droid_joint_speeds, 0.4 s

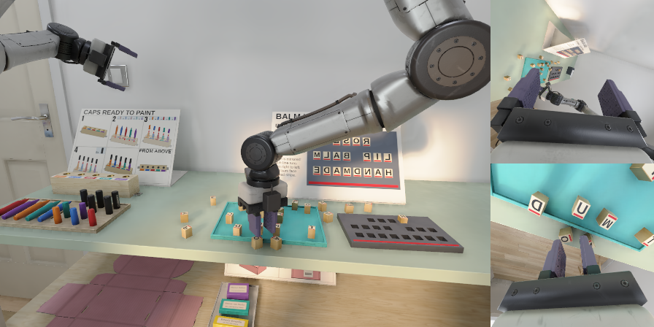R joints 5 37 -89 103 6 -66 38, 89 -150 852, 0 0 -100, 75 -66 0, 26. L joints -42 11 40 136 92 -74 22, 224 328 1194, 62 -66 -42, 27 -33 91, 94. Torso joints 724. Base. Camera -434 -331 1151, 89 38 -27, 39 -92 0

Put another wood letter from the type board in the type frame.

[0.00, -0.05, -0.04, -0.04, -0.03, 0.00, -0.07, 0.73, 0.00, 0.00, 0.00, 0.00, 0.00, 0.00, 0.00, 0.00, 0.000, 0.000, 0.000, 0.000]
